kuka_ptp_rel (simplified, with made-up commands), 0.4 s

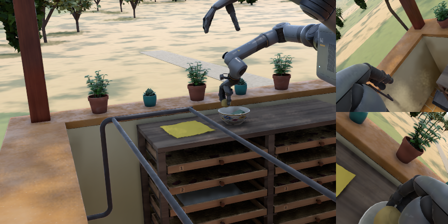R joints 48 88 -63 107 -129 81 -70, 495 -409 125, 1 0 -100, 35 -94 0, 41, tips 17 15 124, 26 72 125, 6 73 125, -13 42 57. L joints 109 63 -66 88 -93 90 -129, 555 69 527, 0 0 -100, -100 0 0, 96, tips 17 13 122, 29 -106 123, 6 -107 125, -18 -107 121. Torso joints 798. Camera 702 1551 602, 5 -97 -26, -100 -4 -5

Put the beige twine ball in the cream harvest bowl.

R: PTP_REL {A1 -1.90, A2 -2.57, A3 -1.37, A4 -2.01, A5 -2.80, A6 -1.93, A7 1.66}
R: GRIP(26.0)
R: SET_ring({ring_x -0.2, ring_y 1.8, ring_z -1.4})
L: PTP_REL {A1 -0.02, A2 -0.05, A3 -0.02, A4 -0.08, A5 -0.01, A6 -0.03, A7 -0.05}
